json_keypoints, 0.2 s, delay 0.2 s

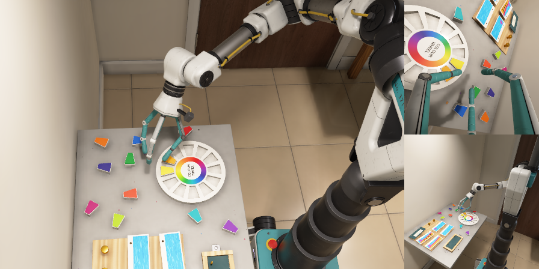R 524 -184 69, 25 53 -81, 95 4 32, 56, tips 0 -34 200, 30 17 200, -30 17 200. Base. Camera 510 485 1251, -10 -53 -84, -100 3 9
{"arm": {"points": [493.6, -248.2, 165.9, 487.8, -185.8, 56.7, 559.7, -182.6, 81.3], "thumb": [0.0, -34.5, 199.6], "index": [29.8, 17.3, 199.6], "middle": [-29.8, 17.3, 199.8]}, "base": [0.0, 0.0, 0.000]}

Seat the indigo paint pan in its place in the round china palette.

{"arm": {"points": [630.5, -239.8, 158.3, 609.4, -178.7, 50.2, 679.2, -159.6, 74.3], "thumb": [0.0, -34.4, 199.6], "index": [29.5, 16.7, 199.7], "middle": [-29.7, 17.5, 199.8]}, "base": [0.1, -0.1, 0.000]}
